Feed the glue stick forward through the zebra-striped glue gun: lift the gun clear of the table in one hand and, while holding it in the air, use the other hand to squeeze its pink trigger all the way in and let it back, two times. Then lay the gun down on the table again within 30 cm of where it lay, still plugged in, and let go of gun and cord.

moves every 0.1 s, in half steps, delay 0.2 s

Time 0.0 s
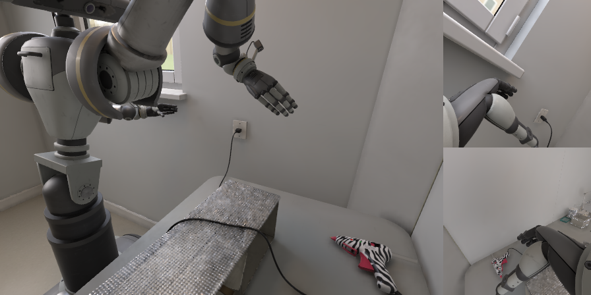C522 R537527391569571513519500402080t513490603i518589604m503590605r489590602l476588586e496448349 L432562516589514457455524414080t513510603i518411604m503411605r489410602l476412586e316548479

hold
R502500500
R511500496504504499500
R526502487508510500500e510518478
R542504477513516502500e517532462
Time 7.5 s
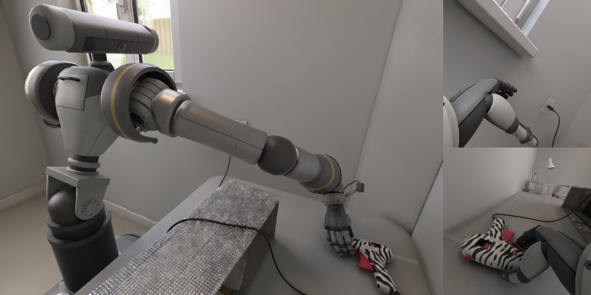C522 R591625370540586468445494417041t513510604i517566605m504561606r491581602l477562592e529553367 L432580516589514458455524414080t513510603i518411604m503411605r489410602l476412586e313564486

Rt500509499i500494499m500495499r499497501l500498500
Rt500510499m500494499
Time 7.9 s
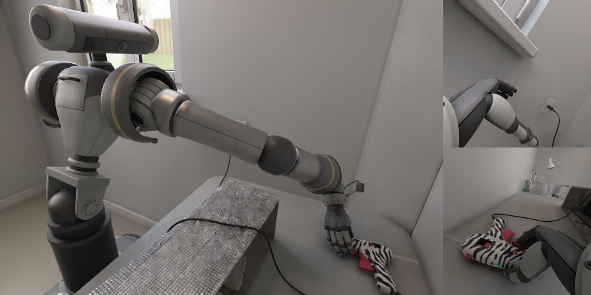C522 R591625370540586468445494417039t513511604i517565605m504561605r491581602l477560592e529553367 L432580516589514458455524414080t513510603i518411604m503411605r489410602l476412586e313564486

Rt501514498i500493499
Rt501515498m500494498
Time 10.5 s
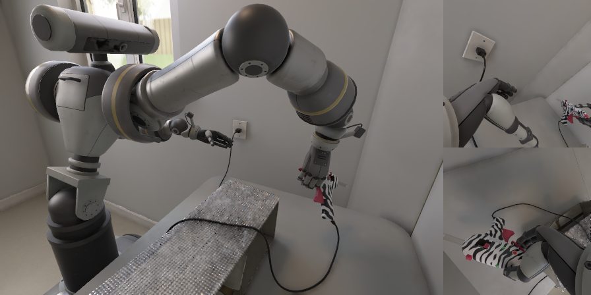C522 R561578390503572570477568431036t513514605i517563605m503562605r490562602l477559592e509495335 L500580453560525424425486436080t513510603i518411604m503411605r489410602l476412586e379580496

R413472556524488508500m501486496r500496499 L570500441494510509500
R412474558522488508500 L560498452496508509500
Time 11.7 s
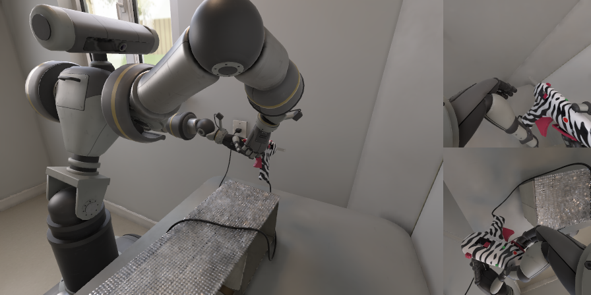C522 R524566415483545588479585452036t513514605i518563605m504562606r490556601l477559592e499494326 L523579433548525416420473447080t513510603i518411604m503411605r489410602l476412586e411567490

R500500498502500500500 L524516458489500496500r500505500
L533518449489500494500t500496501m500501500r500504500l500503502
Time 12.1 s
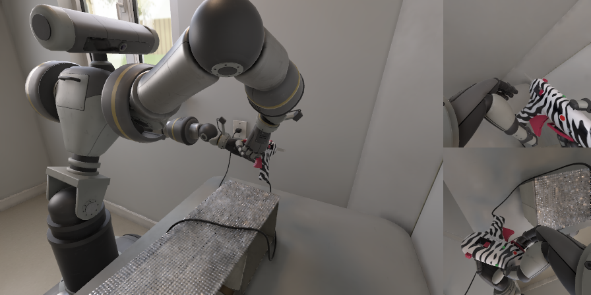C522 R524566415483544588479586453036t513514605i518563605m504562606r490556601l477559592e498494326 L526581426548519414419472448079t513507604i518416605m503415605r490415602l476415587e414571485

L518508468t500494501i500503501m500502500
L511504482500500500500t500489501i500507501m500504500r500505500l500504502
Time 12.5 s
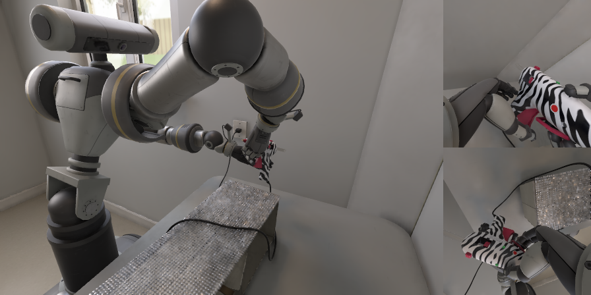C522 R524566415483544588479586453035t514514604i518562605m503562605r490556602l477559592e498494326 L532584418548516414419472449071t513501605i518418606m503416605r490416602l476416588e419575475

Lt499508498i500495499l500498499
Rt499531490m501487496r500500499 Lr500499500
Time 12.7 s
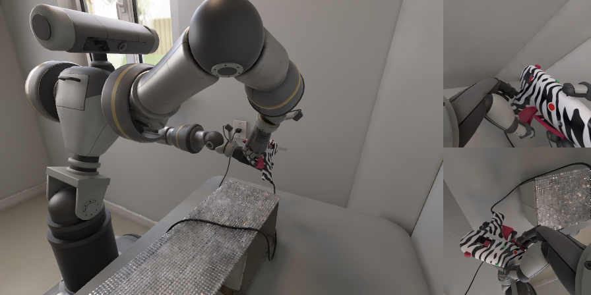C522 R524566415483544588479586453034t514514604i518562605m503561605r490556602l477559592e498494326 L532584417548516414419472449068t513500605i518420606m503417605r490418602l477419589e420576474

Lt500498500i500503500m500502500r500502500l500503501
Lt500493501i500505500m500505500r500505500l500505502
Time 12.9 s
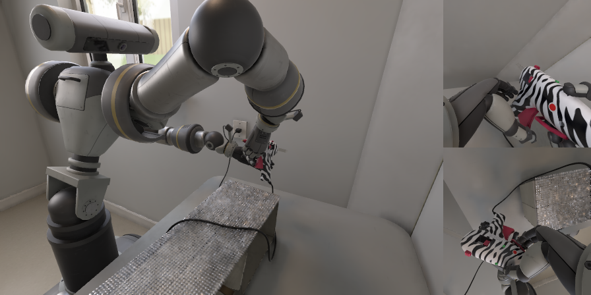C522 R524566415483544588479586453034t515514604i518562605m502561605r490555602l477559592e498494326 L532584417548516414419472449075t513505604i518417605m503417605r490417602l477419589e420576474

Rr500497499 Ll500505502
Lt500494500i500505500m500505500r500505500l500504501
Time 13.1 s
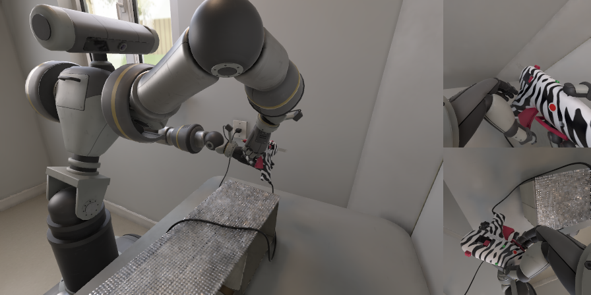C522 R524566415483544588478586453034t515514604i518562605m503561605r490556601l477559592e498494326 L532584417548516414419472449073t513504604i518419605m503418605r490418602l477421590e420576474

Lt500501500i500505500m500505500r500505500l500505500
Lt500501500i500505500m500505500r500505500l500504500
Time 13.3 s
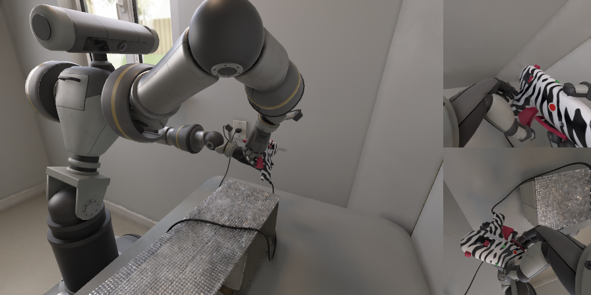C522 R524566415483544588479586453034t514514604i518562605m503561605r490556601l477559592e498494326 L532584417548516414419472449066t513500605i518422605m503421605r490422602l477425592e420576474

Rt498531490i499486497 Li500505500m500505500r500505500l499501499
Li500505500m500505500r500505500l499498498
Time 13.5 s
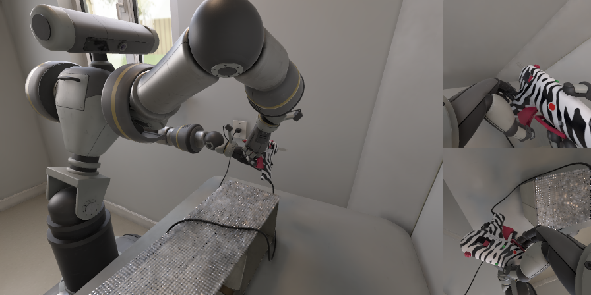C522 R524566415483544588479586453034t514514604i518562605m503561605r489555601l477559592e498494326 L532584417548516414419472449063t513500604i518425605m503424605r490425602l478430593e420576474

Li500505500m500505500r500505500l499497498
Li500505500m499500500r500505500
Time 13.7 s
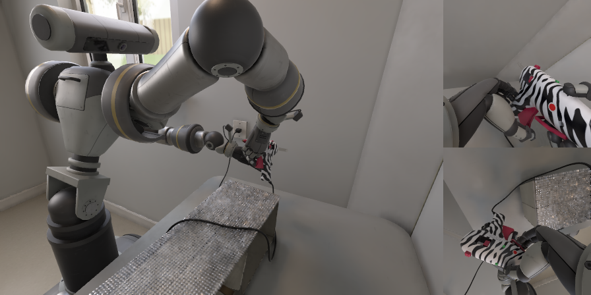C522 R524566415483544588479586453034t514514604i517562604m502561605r489555601l477559592e498494326 L532584417548516414419472449061t513501605i518428605m503427605r490427602l478432594e420576474

Lt500490501m500502500l499501499
Lt501471499i500512499m500506499l500502500
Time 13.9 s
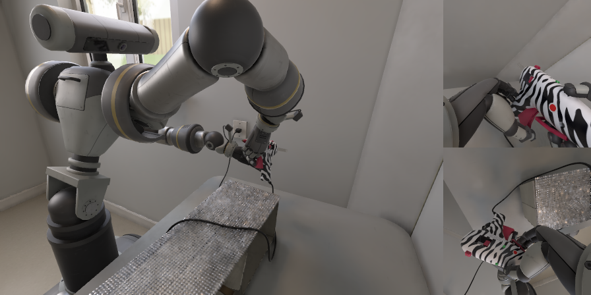C522 R524566415483544588478586453034t514514604i517562605m502561605r489555601l477559592e498494326 L532584417548516414419472449060t513502604i518430605m503428605r490431602l477430592e420576474

Rt497531490 Lt503455492i500521496m501512498
Lt504453489i499524495m500514497
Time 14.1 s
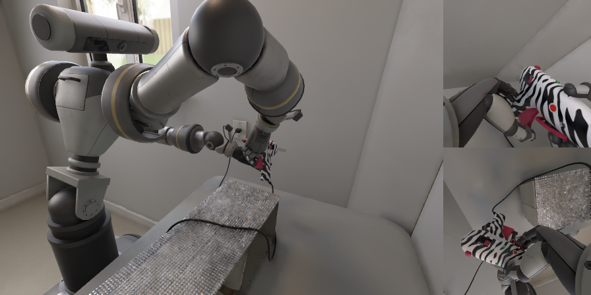C522 R524566415483544588478586453034t514515604i517562605m502561605r489555601l477559592e498494326 L532584417548516414419472449059t513501605i518430605m503428605r490433602l477431592e420576474

Lt505460487i499529492m500519496r500501500l500501500
Lt507461484i499533490m500523494r500505500l500504500
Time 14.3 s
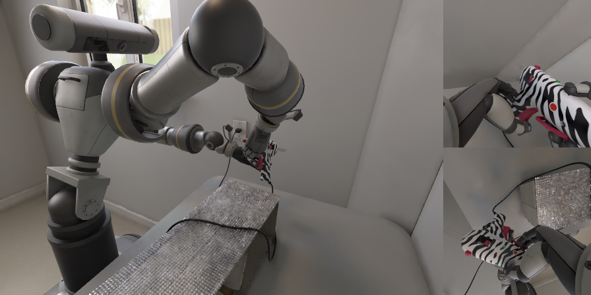C522 R524566415483544588478586453034t514514604i517561604m502561605r489555601l477559592e498494326 L532584417548516414419472449042t511487605i518432605m504430605r490433602l477432592e420576474

Lr500508500l500508500
Rt496531489i501487497r501498500 Li498532490r500510500l500510500
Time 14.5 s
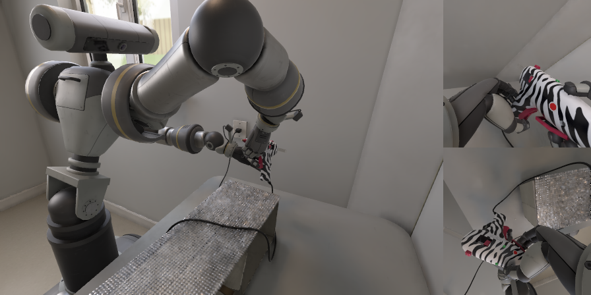C522 R524566415483544588478586453034t514514604i517561604m502561605r489555601l477559592e498494326 L532584417548516414419472449041t510486605i518433605m503431605r490433602l477432592e420576474

Lt507458483m500520495r500506499
R502500500500500498500 Lt507457482r500506498
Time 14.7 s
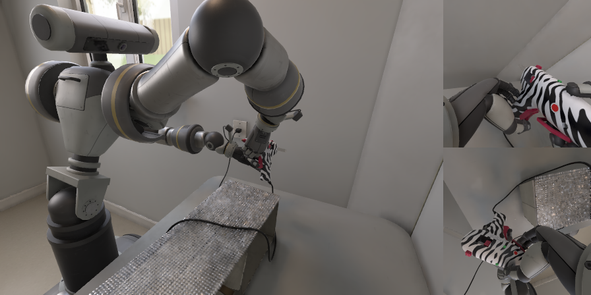C522 R523566415483544588478586453034t513514604i517561604m502561605r489555601l477559592e498494326 L532584417548517414419472449041t512488605i522436605m503434605r490437602l477437592e420576474

L500500500500500500500
hold
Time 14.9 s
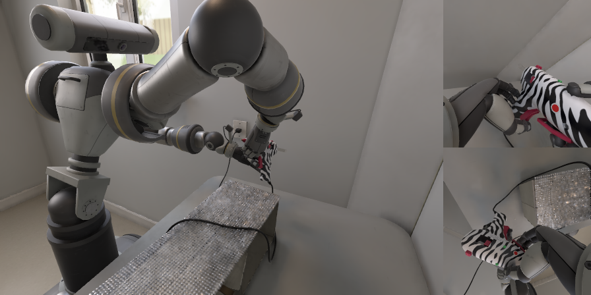C522 R523566415483544588478585453034t513514604i517561604m502561605r490555601l477559592e498494326 L532584417549517414419472449041t512489605i521436606m503435605r489439603l477442592e420576474

hold
hold
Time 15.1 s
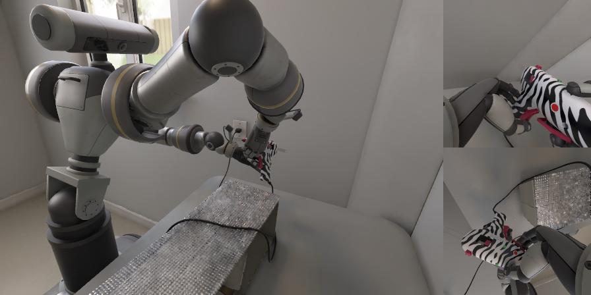C522 R523566415483544588478585453034t513514604i517561604m502561605r490555601l477559592e498494326 L532584417549517414419472448041t512489605i521437606m503435605r489440601l477443592e420576474

L500500500500500500500r501503500
hold
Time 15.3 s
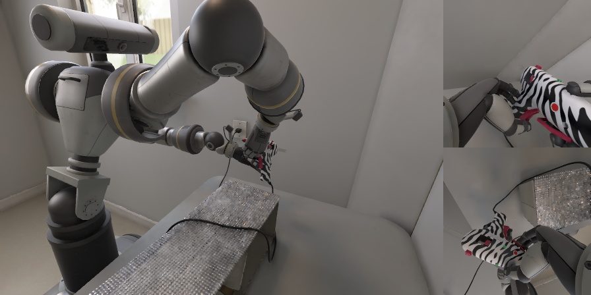C522 R524566415483544588478585453034t513514604i517561604m502561605r490555601l477559592e498494326 L532584417549517414419472448041t512489605i521437606m503435605r489440601l477443592e420576474

hold
R502500500
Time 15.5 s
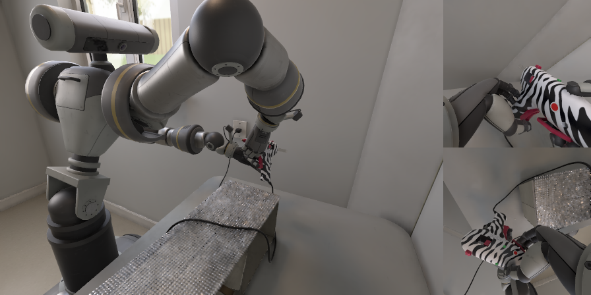C522 R524566415483544588478585453034t513514604i517561604m502561605r490555601l477559592e498494326 L533585417549518415419473448041t512489604i521437606m503435605r489440602l477443592e420576473

Lt507456483m501516495
Rt495531490i500487498m502487496 Lt503478496i497514497m500508498r500502500
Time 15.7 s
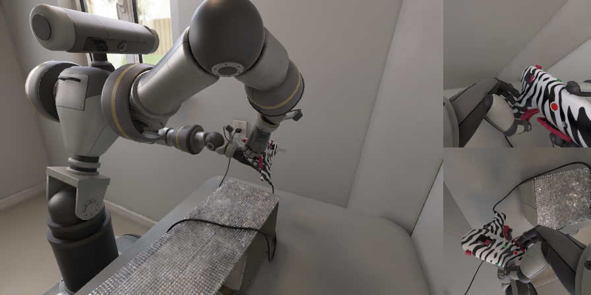C522 R524566415483544588478585453034t513514604i517561604m502561605r490555601l477559592e498494326 L533585417549518415419473448041t512489604i521437606m503435605r490440602l477443592e420576473

Lt499500500i500501500m499500500r499500500
Lt500501500i500499500m499500500r500499500l500499500
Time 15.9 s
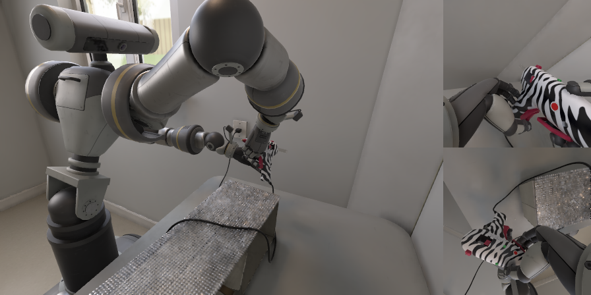C522 R524566415483544588478585453034t513514604i517561604m502561605r490555601l477559592e499494326 L533585417549518415419473448041t513489605i521437606m503435605r490440602l477443592e420576473

Lm500499500
Lt500495500i500502500r501499500l500498500
